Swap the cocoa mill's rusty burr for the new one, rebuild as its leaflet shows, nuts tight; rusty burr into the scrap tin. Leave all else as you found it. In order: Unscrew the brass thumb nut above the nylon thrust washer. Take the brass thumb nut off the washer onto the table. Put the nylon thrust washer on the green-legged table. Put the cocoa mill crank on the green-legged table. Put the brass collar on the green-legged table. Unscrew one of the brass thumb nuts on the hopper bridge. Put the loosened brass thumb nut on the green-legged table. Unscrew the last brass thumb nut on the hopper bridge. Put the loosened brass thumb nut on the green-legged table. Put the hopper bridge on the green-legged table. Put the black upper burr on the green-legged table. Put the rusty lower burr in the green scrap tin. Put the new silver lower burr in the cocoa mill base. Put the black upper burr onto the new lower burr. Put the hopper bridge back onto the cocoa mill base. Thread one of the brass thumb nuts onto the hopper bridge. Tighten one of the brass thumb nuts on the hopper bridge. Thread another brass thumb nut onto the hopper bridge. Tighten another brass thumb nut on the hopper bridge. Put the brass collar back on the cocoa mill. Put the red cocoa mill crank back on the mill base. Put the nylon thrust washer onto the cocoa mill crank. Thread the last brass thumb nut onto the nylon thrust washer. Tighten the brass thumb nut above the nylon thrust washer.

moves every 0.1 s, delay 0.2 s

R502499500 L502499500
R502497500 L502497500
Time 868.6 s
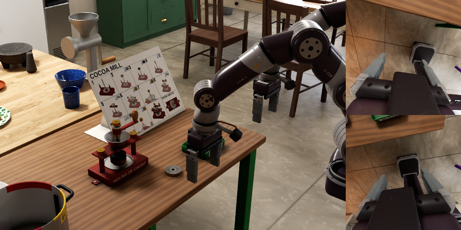C527 R578680602501600501562499578094e637589595 L522683519500600500563500578094e580588518

R501493500e499495500 L501493500e500494500
R501488500e499488500 L501487500e499488500
R501483500e499483500 L502482500e499483500
R502478500e500480500 L502478500e500480500
R502474500e502478500 L501474500e501478500
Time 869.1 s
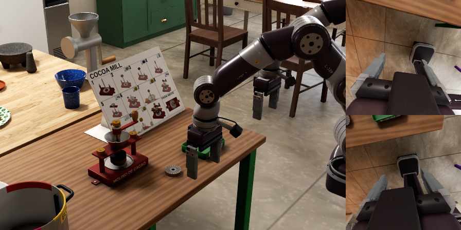C527 R577676602501600501562499578094e637586595 L522679519500600500563500578094e580585518

R502474501e501479500 L501474500e501479500
R501478501e500480500 L502477500e500480500
R501480500e499480500 L502479501e500480500
R501479500e499480500 L501479501e499480500
R502479500e500480500 L501479500e499480500
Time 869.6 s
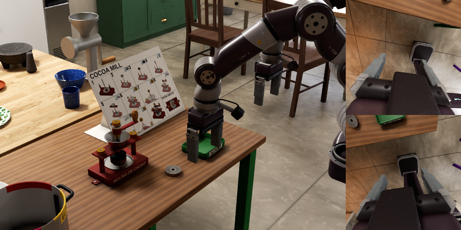C527 R577663602501600501562499578094e637574595 L522666519500600500563500578094e581573518

R502480500e500480500 L502480500e499480500
R502480500e499480500 L502479500e500480500
R502479500e500480500 L502478500e500480500
R502478500e500480500 L502478500e500480500
R501479500e500480500 L502479500e499481500
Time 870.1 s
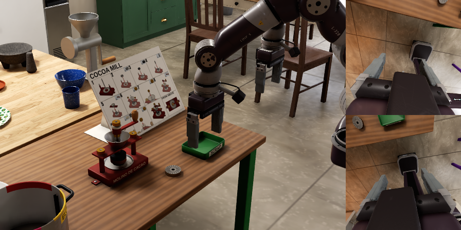C527 R578652602501600501562499578094e637563595 L521655519500600500563500578094e581562518

R501481500e499481500 L501480500e499481500
R502480500e499481500 L501480500e499481500
R502479500e500480500 L502479500e500480500
R502480501e500480500 L502479500e500480500
R502480501e499481500 L502480500e499481500
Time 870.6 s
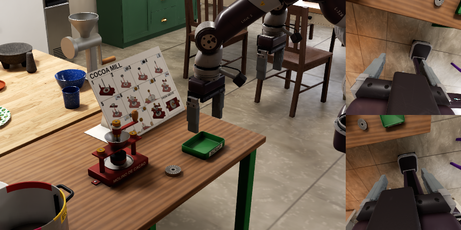C527 R577641602501600501562499578094e637552595 L521644519500600500563500578094e581551518

R502483500e498482500 L502484501e498482500
R501489500e497486500 L501489501e497486500
R501495500 L501494500e498493500
hold
hold
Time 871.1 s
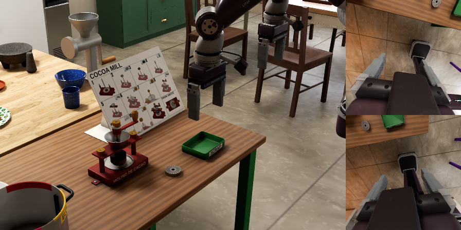C527 R577633602501600501562499578094e636542595 L521636519500600500563500578094e580541518

hold
hold
hold
B503503500
B510509500
B517516500
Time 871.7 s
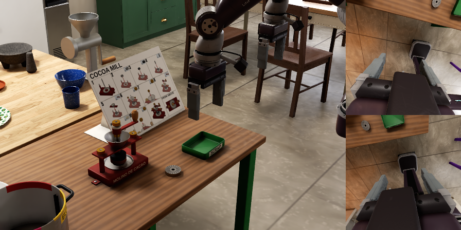C527 R577633602501600501562499578094e636542595 L521636519500600500563500578094e580541518

B525523500
B532529500
B537535500
B542539500
B545542500
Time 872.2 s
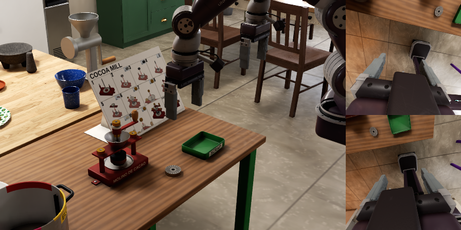C527 R560633601500600501562499578094e622542594 L504636518500600500563500578094e565541517

B547544500
B548545500
B548544500
B546542500
B542539500
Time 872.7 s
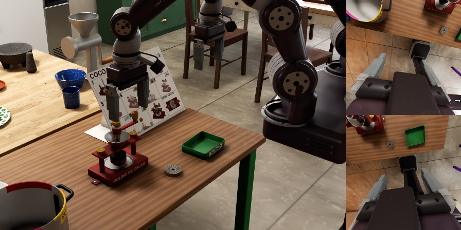C527 R525633598501600501562499578094e587542592 L469636515500600500563500578094e531541515

B537535500
B532529500
B525523500
B518517501
B511510500
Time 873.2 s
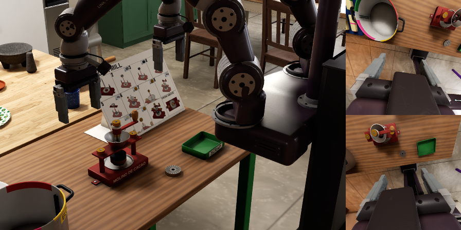C527 R496633596501600501562499578094e558541590 L440636514501600500563500578094e501540513

hold
hold
hold
hold
hold
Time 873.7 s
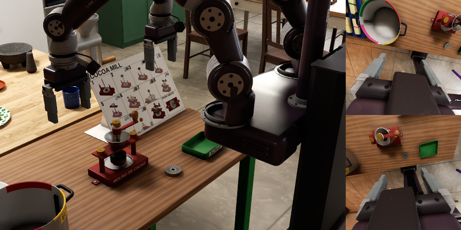C527 R492633596501600501562499578094e551541589 L436636513500600500563500578094e494540512

hold
hold
hold
hold
R504505506500497500500 L505503509500509500460
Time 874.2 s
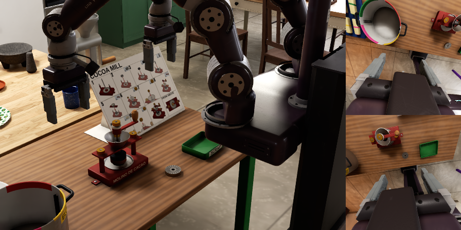C527 R491633596501600501562499578094e550542589 L435636513501600500563500578094e494541512

R505512512500494500500 L506509519500520500460
R506519518500490501500 L507515531500532500460
R507524522501485502500 L509518539500542500483
R507526525502483505500 L512520543500547500500
R508527527503484508500 L513520544501548501500
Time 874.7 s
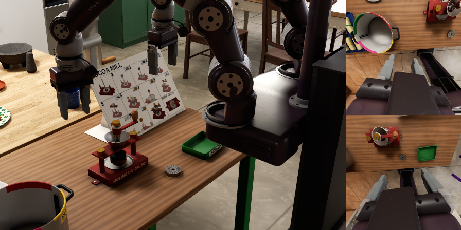C527 R493640602500600500552500585094e549543592 L437641523501600500587500549038e493542516

R508527528505488510500 L513521544501548501500
R508528528506493512500 L513521543501547500500
R506528529506500515500 L512521544501547500500
R506527530506506516500 L511521545501548500500
R506527530507508516500 L511521544501548500500
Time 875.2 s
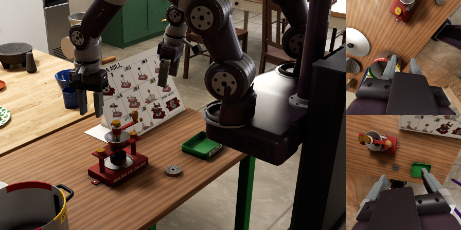C527 R496656617482598506532500595094e548546599 L443653548500600499592499461038e490547528

R506527530508508517500 L511521544501548501500
R507527530509508517500 L512521544501548501500
R509526531509508516500 L512521544501547500500
R509526531508508515500 L511520543501546500500
R508526529508508514500 L511519541502545500500
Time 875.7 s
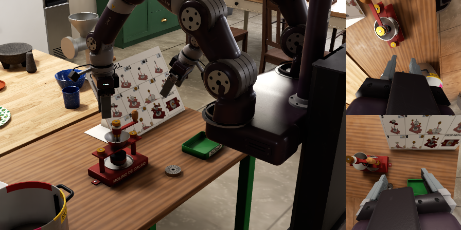C527 R498672633456587522545500589094e546555608 L448666572500600499525499403038e488556544

R508525527507508511500 L509517535502539500500
R508522524506507509500 L507514528501531500500
R506518518505505506500 L506510521501523500500
R505513513503504504500 L505506514501516500500
R503506507 L502502506501508500500
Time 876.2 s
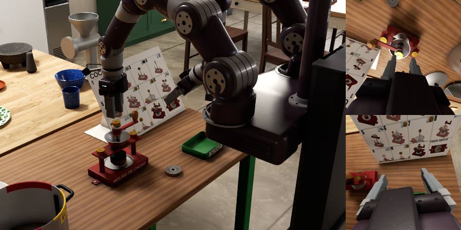C527 R501686648443573538556500583094e542574620 L452676592500600499454499411038e488567557

R501501501501501501500
hold
L501499499
hold
L501499500
